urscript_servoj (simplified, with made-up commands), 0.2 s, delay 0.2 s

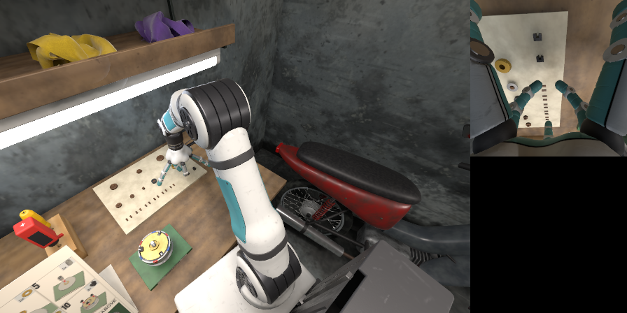R joints 2 25 103 0 51 -137, 588 -13 77, 0 1 -100, -71 71 1, 155, tips 0 -118 127, 112 -36 129, 12 17 147, -69 95 130, -19 -6 147. Torso joints 632. Base. Camera 7 138 731, 56 -43 -71, -61 -79 0
servoj([0.0287, 0.4449, 1.8010, 0.0077, 0.8977, -2.3877])
rq_move(5)
set_thumb([0.000, -0.118, 0.127])
set_index([0.112, -0.036, 0.129])
set_middle([0.012, 0.017, 0.147])
set_ring([-0.069, 0.095, 0.130])
set_little([-0.019, -0.006, 0.147])
set_torso([0.632])
set_base([0.000, 0.000, 0.0000])

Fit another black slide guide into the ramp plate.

servoj([0.0706, 0.5172, 1.7298, 0.0004, 0.8903, -2.4599])
set_thumb([0.000, -0.119, 0.127])
set_index([0.111, -0.036, 0.130])
set_middle([0.013, 0.017, 0.147])
set_ring([-0.069, 0.094, 0.130])
